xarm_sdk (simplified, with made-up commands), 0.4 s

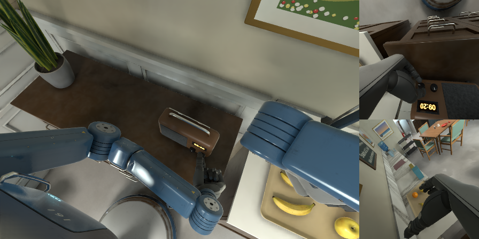R 532 -511 1382, 75 -41 -52, -63 -70 -34, 136, tips 21 -16 175, 30 148 177, 6 149 178, -18 150 173, -40 147 146. L 501 -223 1008, 88 42 -21, 4 38 92, 11, tips 21 -44 177, 22 -88 178, 9 -64 89, -14 -60 80, -31 -59 72. Camera 258 -222 1795, 42 18 -89, 42 -91 1
right.set_servo_cartesian([531.8, -511.1, 1382.3, -147.2, -51.7, -68.4])
right.set_gripper_position(850)
right.move_thumb(21.2, -15.5, 175.3)
right.move_index(29.9, 148.4, 177.0)
right.move_middle(5.6, 149.1, 178.0)
right.move_ring(-17.8, 149.7, 172.7)
right.move_little(-39.9, 147.0, 145.9)
left.set_servo_cartesian([501.3, -222.8, 1007.6, 102.9, 18.4, 119.5])
left.set_gripper_position(69)
left.move_thumb(21.3, -43.7, 176.5)
left.move_index(21.9, -88.1, 178.0)
left.move_middle(9.1, -64.0, 88.7)
left.move_ring(-14.0, -60.5, 79.6)
left.move_little(-31.1, -59.4, 71.9)

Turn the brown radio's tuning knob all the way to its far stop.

right.set_servo_cartesian([531.7, -510.9, 1382.3, -147.1, -51.8, -68.5])
left.set_servo_cartesian([481.8, -222.0, 1012.0, 109.1, 27.3, 121.9])
left.set_gripper_position(123)
left.move_thumb(21.7, -36.5, 176.3)
left.move_index(22.0, -96.4, 178.0)
left.move_middle(9.1, -62.0, 98.7)
left.move_ring(-14.0, -57.5, 88.6)
left.move_little(-30.1, -56.4, 79.9)
